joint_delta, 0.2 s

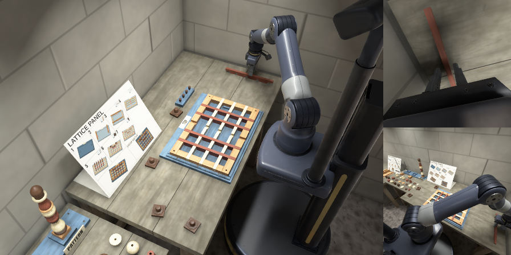R joints 55 65 57 0 57 125, 394 -482 48, 0 0 -100, 0 100 0, 32. Torso joints 539. Base. Camera 36 1026 1227, 30 -61 -73, -90 -43 -1

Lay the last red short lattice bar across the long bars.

R499504499500498501500
